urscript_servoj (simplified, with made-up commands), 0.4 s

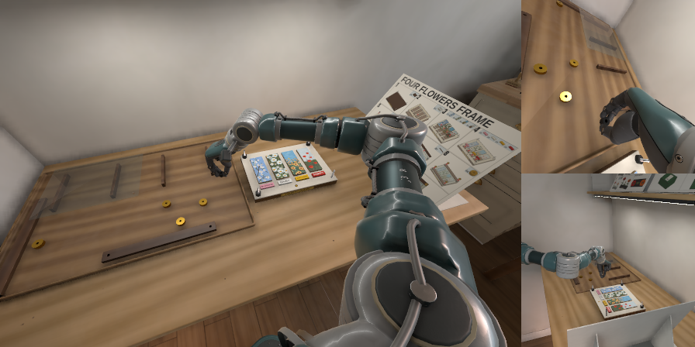R joints 76 66 -84 99 81 -47 3, 574 -242 66, 0 0 -100, 85 52 0, 9, tips 15 34 124, 24 57 126, 7 58 126, -10 41 62, -21 39 56. Torso joints 637. Base. Head -38 46. Camera 117 -54 559, 55 -42 -72, -61 -79 0
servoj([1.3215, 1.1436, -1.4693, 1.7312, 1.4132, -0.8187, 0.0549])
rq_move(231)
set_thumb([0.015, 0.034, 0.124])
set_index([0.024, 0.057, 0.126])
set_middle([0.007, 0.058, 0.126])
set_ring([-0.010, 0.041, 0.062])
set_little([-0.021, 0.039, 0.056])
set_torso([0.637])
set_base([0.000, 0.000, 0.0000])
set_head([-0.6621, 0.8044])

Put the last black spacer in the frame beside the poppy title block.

servoj([1.3522, 1.3743, -1.4279, 1.9469, 1.2106, -0.9354, 0.5105])
rq_move(255)
set_thumb([0.016, 0.045, 0.121])
set_index([0.023, 0.051, 0.124])
set_middle([0.006, 0.052, 0.123])
set_ring([-0.010, 0.042, 0.058])
set_little([-0.021, 0.040, 0.054])
set_base([0.000, 0.000, 0.0003])
